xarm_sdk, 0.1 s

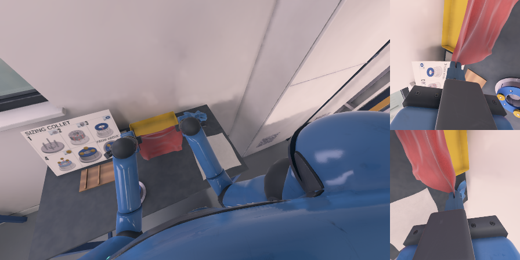R 554 -141 247, 66 -1 -75, 75 0 66, 2. L 555 108 250, 67 -1 -74, -74 0 -67, 2. Base. Camera 98 -28 848, 54 -22 -81, -38 -92 0
right.set_servo_cartesian([553.7, -140.9, 247.0, 138.6, 0.4, 89.5])
right.set_gripper_position(19)
left.set_servo_cartesian([555.4, 108.2, 250.2, -138.1, -0.1, -90.3])
left.set_gripper_position(22)
base.move(0.0, 0.0, 0.0)

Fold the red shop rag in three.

right.set_servo_cartesian([553.6, -141.1, 246.7, 138.5, 0.3, 89.5])
right.set_gripper_position(14)
left.set_servo_cartesian([555.2, 108.3, 249.9, -138.1, -0.1, -90.3])
left.set_gripper_position(0)
base.move(0.0, -0.1, 0.0)
